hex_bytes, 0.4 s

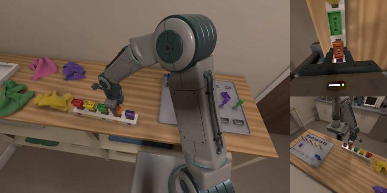R -153 609 388, -5 100 0, 22 1 98, 33. Base. Camera 1572, 0 79 61, 100 0 0

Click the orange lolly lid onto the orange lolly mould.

8078047BE800800800FEE800800800
